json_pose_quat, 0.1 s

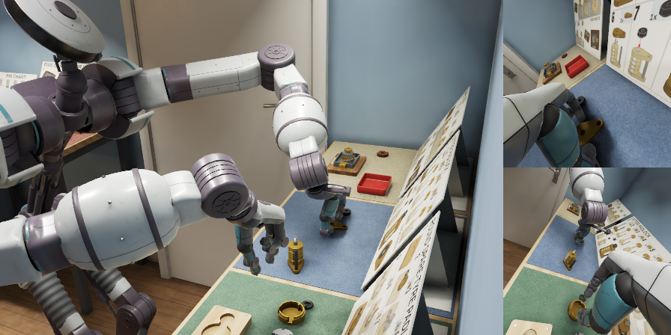R 750 -87 155, 1 1 -100, 17 98 2, 11, tips 21 36 153, 23 80 155, 8 55 93. L 715 338 1, 0 3 -100, 7 -100 -3, 30, tips 24 -24 134, 24 -93 136, 9 -55 93. Camera 1203 -790 726, -51 76 -40, 84 54 -5
{"right": {"position": [0.750, -0.087, 0.155], "rotation": [0.005, 0.087, 0.996, 0.007], "gripper": 0.011, "thumb": [0.021, 0.036, 0.153], "index": [0.023, 0.080, 0.155], "middle": [0.008, 0.055, 0.093]}, "left": {"position": [0.715, 0.338, 0.001], "rotation": [0.013, -0.999, -0.037, -0.002], "gripper": 0.030, "thumb": [0.024, -0.024, 0.134], "index": [0.024, -0.093, 0.136], "middle": [0.009, -0.055, 0.093]}}

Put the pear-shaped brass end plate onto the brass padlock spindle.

{"right": {"position": [0.750, -0.087, 0.154], "middle": [0.009, 0.055, 0.093]}, "left": {"position": [0.715, 0.340, -0.001], "rotation": [0.013, -0.999, -0.041, -0.002], "gripper": 0.028, "thumb": [0.024, -0.026, 0.133], "index": [0.024, -0.091, 0.135]}}
